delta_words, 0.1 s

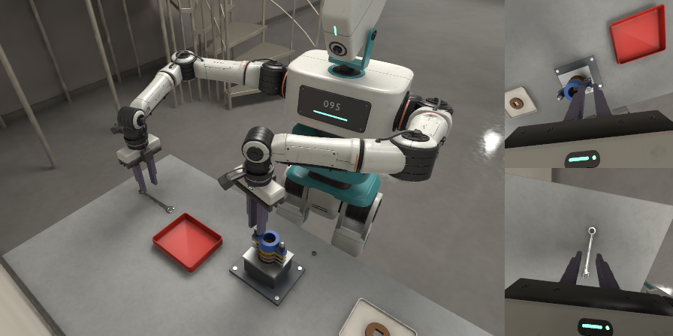R -349 749 828, 0 100 0, 61 0 79, 35. L 16 653 564, 0 100 1, -66 -1 75, 21. Base. Camera 1671, 0 63 78, 100 -1 0

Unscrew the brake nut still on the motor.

R right 0 L right 0 cw 22 close 21 B500500500
